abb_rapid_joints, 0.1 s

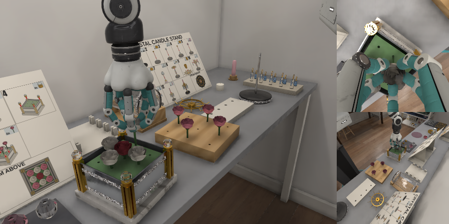R joints -31 52 95 0 33 -122, 539 287 167, 0 0 -100, -89 46 0, 30, tips 0 -23 145, 23 -7 145, 14 19 145, -13 19 145, -21 -7 146. Torso joints 880. Base. Camera 242 738 431, 38 -83 -41, -91 -40 -3
MoveAbsJ [-30.9,51.5,95.0,0.0,33.5,-121.7], vmax, fine, tool0;
g_MoveTo 30.3;
Set_thumb [0.0,-23.0,145.3];
Set_index [22.6,-6.8,145.3];
Set_middle [14.0,18.9,145.2];
Set_ring [-13.3,18.7,145.1];
Set_little [-21.4,-6.7,145.5];
Set_torso [879.5];
Set_base [0.0,0.0,0.0];

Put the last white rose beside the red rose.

MoveAbsJ [-30.9,53.1,94.3,-0.1,32.6,-121.6], vmax, fine, tool0;
g_MoveTo 15.6;
Set_thumb [0.0,-1.0,132.3];
Set_index [-7.5,2.1,125.3];
Set_middle [-3.0,-7.0,126.3];
Set_ring [4.6,-5.3,127.1];
Set_little [9.4,1.4,124.6];
